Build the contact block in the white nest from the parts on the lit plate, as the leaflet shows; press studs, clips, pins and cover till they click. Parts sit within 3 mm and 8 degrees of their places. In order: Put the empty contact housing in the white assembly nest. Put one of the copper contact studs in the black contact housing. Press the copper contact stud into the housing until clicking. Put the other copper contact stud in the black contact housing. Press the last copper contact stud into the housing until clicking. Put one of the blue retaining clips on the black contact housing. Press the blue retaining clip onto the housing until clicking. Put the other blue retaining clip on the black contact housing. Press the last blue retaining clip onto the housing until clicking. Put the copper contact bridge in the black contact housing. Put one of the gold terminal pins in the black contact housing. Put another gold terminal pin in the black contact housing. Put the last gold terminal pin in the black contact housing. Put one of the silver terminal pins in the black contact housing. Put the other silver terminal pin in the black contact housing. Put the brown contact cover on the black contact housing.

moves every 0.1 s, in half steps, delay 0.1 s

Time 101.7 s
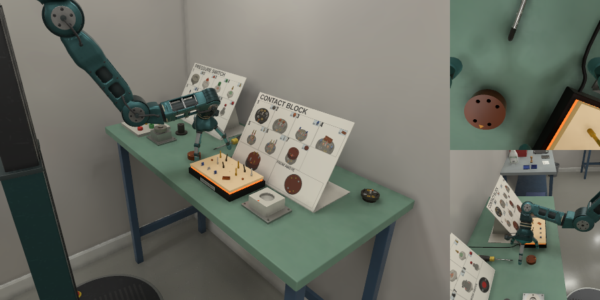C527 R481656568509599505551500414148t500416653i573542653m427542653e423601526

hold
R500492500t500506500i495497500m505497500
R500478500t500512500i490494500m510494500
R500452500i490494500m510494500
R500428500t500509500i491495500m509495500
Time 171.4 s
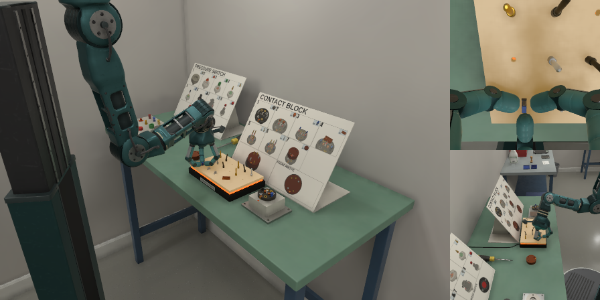C527 R478656533500600500513500401011t500487637i512507637m488507637e431611472

Rt500504500i496497500m505497500
Rt500499500i496498500m505497500
Rt500499500i496497500m502499500
Rt500502499i498499498m502499498
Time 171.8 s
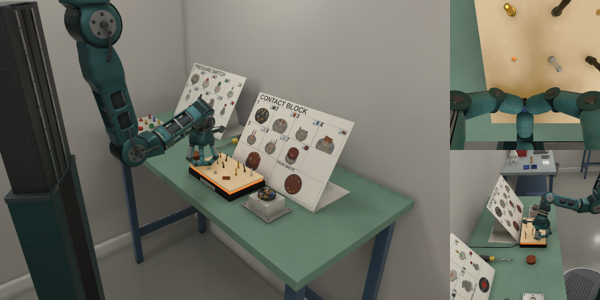C527 R477656533500600500513500401005t500487637i508505637m491505638e431611472

Rt500505497i497498496m504498496
R500496500
R500488500t500503498i498498498m503498498
R500476500m502498498
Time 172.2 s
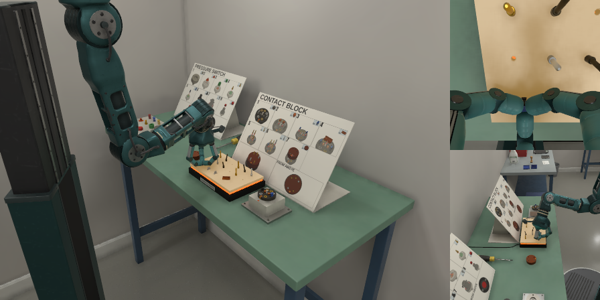C527 R477655533500600500513500401004t500489636i509505636m492505636e431611472

R502462500i497498498
R515460486
R540468461
R562482440
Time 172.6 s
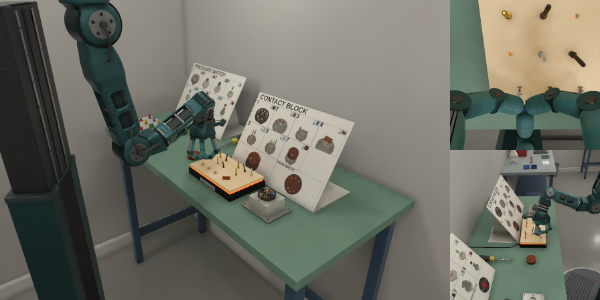C527 R481648529500600500513500401004t500489636i509505636m492505636e433610473

R571492427500498500500
R574498424
R576500424t500503498i497497497
R576500424i496497496m503498498
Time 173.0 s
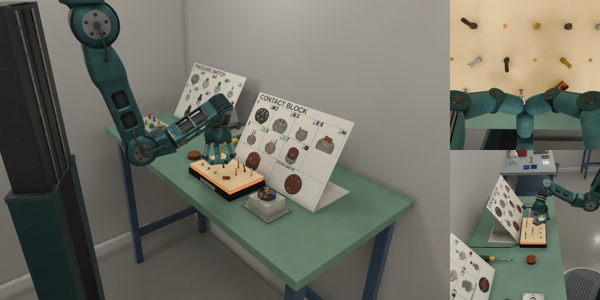C527 R496647513500600501514501401004t500489636i509505636m492505636e440609472

R575500426498498500500i497497497m502498499
R575500426i497497497m501498499
R576500424i497497497m502498499
R574500424t500504498i496496497m502498498
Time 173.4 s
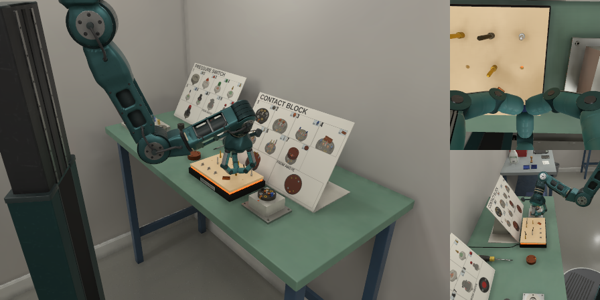C527 R512647497500600501515501401004t500489636i509505636m492505636e452606470

R569500430500498498500i496496497m503497498
R560500440t500504497i496496496
R546500454t500503498i497496497m502498499
R531500468i497497497m501498499
